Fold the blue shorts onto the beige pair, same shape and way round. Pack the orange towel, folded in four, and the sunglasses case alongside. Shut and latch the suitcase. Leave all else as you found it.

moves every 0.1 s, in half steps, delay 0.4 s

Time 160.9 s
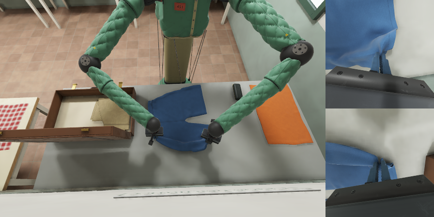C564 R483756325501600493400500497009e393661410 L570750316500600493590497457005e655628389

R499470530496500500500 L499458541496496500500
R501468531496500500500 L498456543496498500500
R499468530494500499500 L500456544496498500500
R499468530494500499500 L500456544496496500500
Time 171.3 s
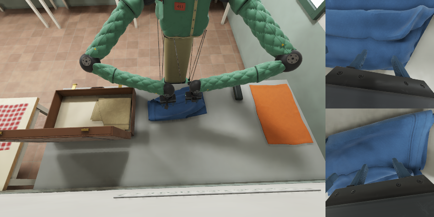C564 R506761384500600500401500490070e389672419 L551761391500600500600500506070e667658402

R499502537 L499502546
R498498539e496502505 L499500550
R496498538 L499498550
R496498538 L500498553
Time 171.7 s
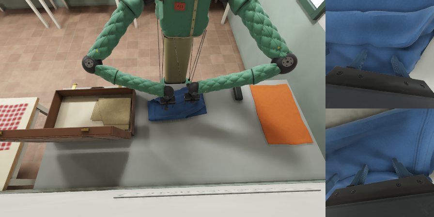C564 R506768388500600500401500490070e390676421 L550768395500600500600500506070e666662403

R495498540 L501498551
R496498542 L500500553
R495498544 L500498553
R497496545 L499496550
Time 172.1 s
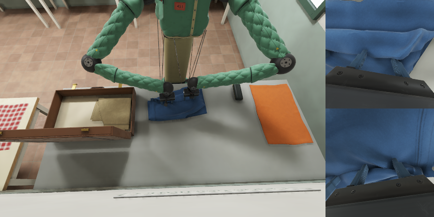C564 R505768396500600500401500490070e387677424 L550768406500600500600500506070e666665405

R495496546e494500508 L498496552
R495496548e492500507 L498496552
R497494545 L500494548
R495492544 L500492548
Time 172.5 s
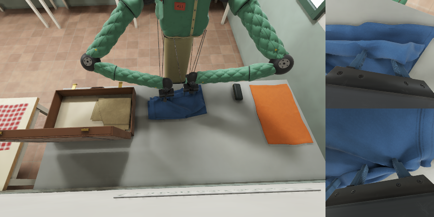C564 R504768405500600500401500490070e385678427 L550768417500600500600500506070e667669406

R495484540 L501484547e496500498
R498476534 L500476539e497496497
R497468521 L501468522
R497464507 L501464507
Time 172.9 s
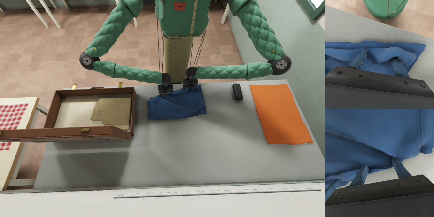C564 R502767415500600500401500490070e382678430 L549767428500600500600500506070e667672408

R497456501 L501458498
R496454498 L502454496
R495450496e493472490 L500452496
R496452494e494472489 L501454494
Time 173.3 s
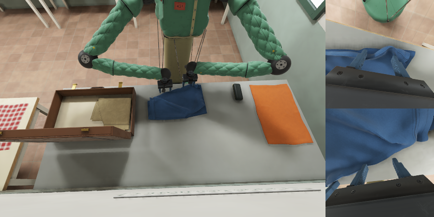C564 R501761419500600500401500490070e380676432 L549761433499600500600501506070e667670407

R498462495 L501462494
R501474498 L500472496
R500486500 L501486498
hold
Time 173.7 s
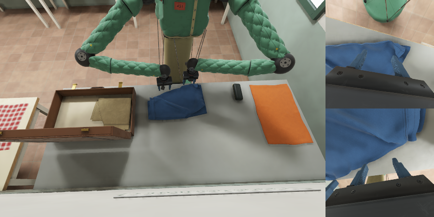C564 R500751418500600500401500490070e378671431 L549751431499600500600501506070e668665405

hold
hold
hold
hold
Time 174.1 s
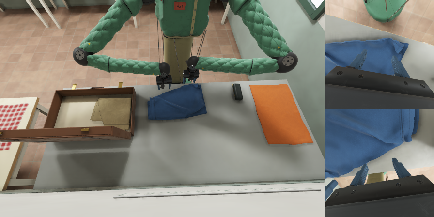C564 R500748418500600500401500490070e377670431 L549748430500600500600500506070e668663405

R503496503 L501496503
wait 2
L503498503
hold
L502498501
R503496503 L502496490
R502494505500502500506 L502494477500500500506
R502494505 L502492457
R502494505500502500510 L504490443500500500506
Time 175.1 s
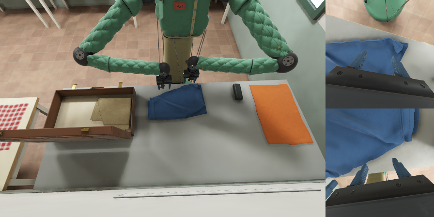C564 R500748418500600500401500490070e377670430 L549747431500600500600500506070e668663405

R504494506500504500500 L505490432
R505494509500504500505 L503492427500502500505
R505494509500504500500 L503494427
R504496506500504500505 L503494427498500499504
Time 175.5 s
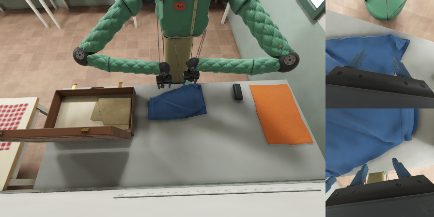C564 R500747418500600500400500491079e377670431 L549746423500600500600500506081e669659404

R506498505 L502496428498500499500
R511498505500502500508 L499498429500502500508e489480486
R527500503 L493502424
R547502504499500502508 L484506420498500499508
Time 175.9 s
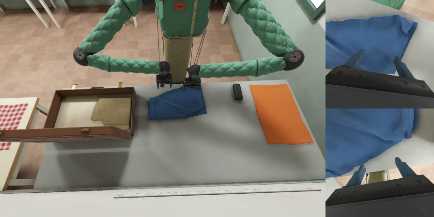C564 R500746419500600500400500494090e377670431 L549745407500600501600500505090e670654402

R568508505e567532449 L474512422
R587512507500500500504e580540444 L467516428499500502504
R588516505e584544450 L467522452
R585522506e583544459 L471526476
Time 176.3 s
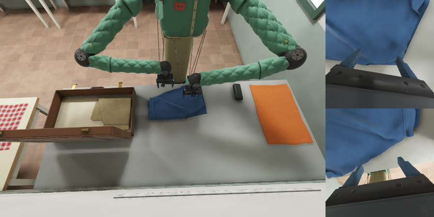C564 R505747420500600500400500495105e383674427 L548746390501600501600499504105e666651399

R576530506e576542469 L474530495
R569540507e569542479 L478538501
R546546505e545534492 L486546502
R519546502e521522503 L497546503
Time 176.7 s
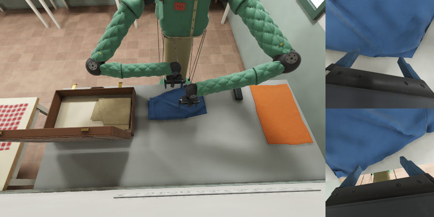C564 R522750420500600500400500495110e400683416 L541751376500600501600500505110e657653395

R505542502e506516507 L498540504
R502528501 L499530502
R499514502 L499514502
hold
